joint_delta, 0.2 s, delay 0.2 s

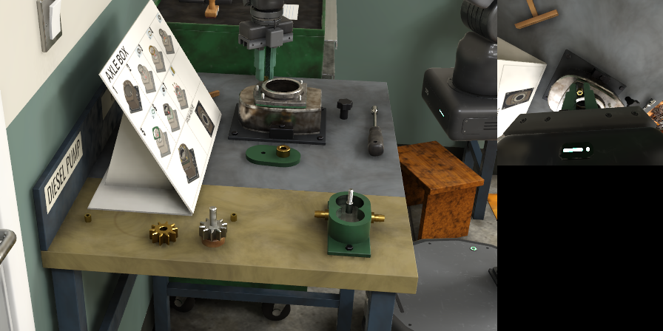R joints -17 43 78 0 59 81, 601 93 950, 0 0 -100, -90 -44 0, 14. Torso joints 475. Base. Camera 774 1701 1608, -8 -87 -48, -100 8 2

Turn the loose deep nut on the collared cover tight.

R514510482504510485499 B500501501
